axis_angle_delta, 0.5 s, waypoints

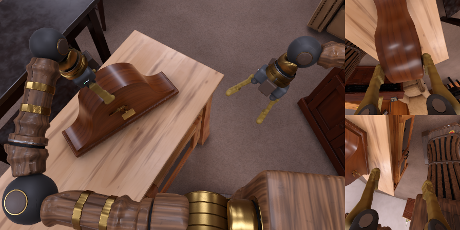R 384 125 966, -26 45 -85, -57 -79 -24, 100. L 380 535 1019, 17 -20 -97, 75 67 -1, 90. Camera 13 283 1648, 43 6 -90, 10 -99 -2

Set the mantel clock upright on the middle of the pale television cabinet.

right position: -0.4 4.0 -4.4; rotation: 0.49 0.51 -0.71 25.2
left position: 0.4 -0.6 0.9; rotation: 0.09 0.06 -0.99 9.9; gripper: 8.0
